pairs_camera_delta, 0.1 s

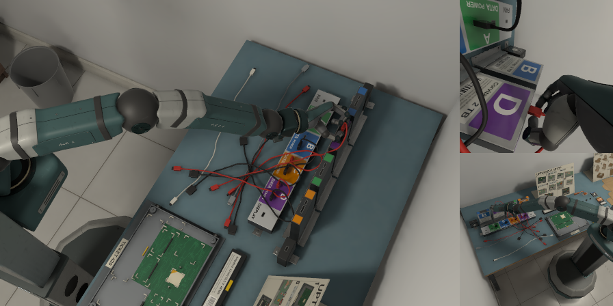R 319 -62 1428, 84 52 19, 47 -85 25, 10, tips 17 29 106, 18 64 108, 6 44 71. Base. Camera 1431, -7 -44 -89

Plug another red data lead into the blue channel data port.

position x=-8 y=-8 z=-7 rotation rx=+0.2 ry=+0.0 rz=-0.3 grip=+1 thumb thumb_x=+0 thumb_y=-1 thumb_z=+0 index index_x=+0 index_y=+2 index_z=+0 middle middle_x=+0 middle_y=+0 middle_z=+3 | base forward=+0 left=+0 turn_left=+0.0
